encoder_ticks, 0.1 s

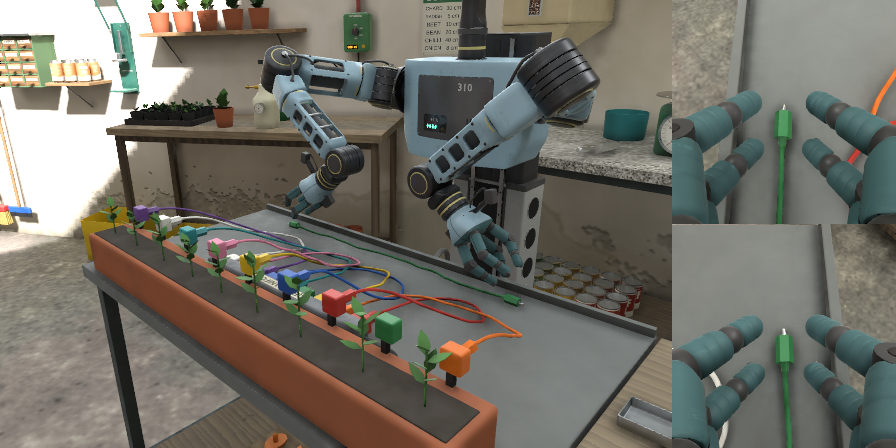R joints 108 35 -137 129 -101 103 90, 328 -307 62, 1 -76 -65, -100 -2 0, 26, tips 19 -21 131, 19 22 131, -19 22 131, -19 -22 131. L joints 109 23 -135 125 -91 100 96, 323 262 62, 0 77 -64, 100 0 0, 27, tips 19 22 131, 19 -22 131, -19 -22 131, -19 21 131. Torso joints 650. Base. Camera 1146 689 478, -65 -68 -34, -72 70 -3
3279,2451,492,3514,894,3217,3072,26,19,-21,131,19,22,131,-19,22,131,-19,-22,131,3283,2311,513,3472,1008,3184,3141,27,19,22,131,19,-22,131,-19,-22,131,-19,21,131,650,0,0,2048

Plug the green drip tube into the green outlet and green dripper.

3248,2449,463,3500,846,3192,3073,16,19,-15,131,19,17,131,-19,17,131,-19,-17,131,3253,2307,482,3461,965,3160,3141,18,19,17,131,19,-17,131,-19,-17,131,-19,15,131,650,0,0,2048
